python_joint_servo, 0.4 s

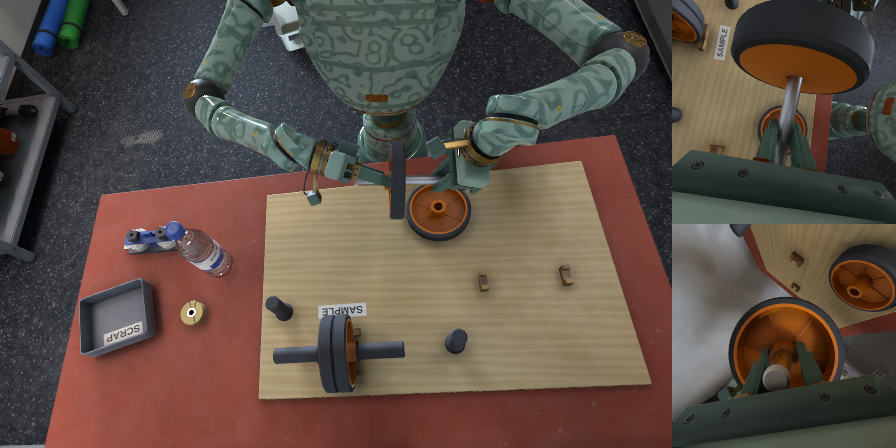R joints 72 27 -71 97 -84 36 -98, 485 87 228, 14 96 -26, -58 -13 -80, 34. L joints 85 48 -66 98 138 -107 3, 471 177 218, 1 -45 -89, -99 -13 6, 17. Torso joints 456. Base. Camera 876 172 937, -37 -22 -90, -17 97 -17
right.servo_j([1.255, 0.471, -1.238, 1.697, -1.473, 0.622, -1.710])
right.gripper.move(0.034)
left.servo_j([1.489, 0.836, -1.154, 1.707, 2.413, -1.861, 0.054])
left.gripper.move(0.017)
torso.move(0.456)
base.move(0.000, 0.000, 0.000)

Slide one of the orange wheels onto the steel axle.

right.servo_j([1.254, 0.472, -1.235, 1.695, -1.468, 0.626, -1.716])
right.gripper.move(0.062)
left.servo_j([1.489, 0.836, -1.154, 1.707, 2.413, -1.861, 0.053])
left.gripper.move(0.000)
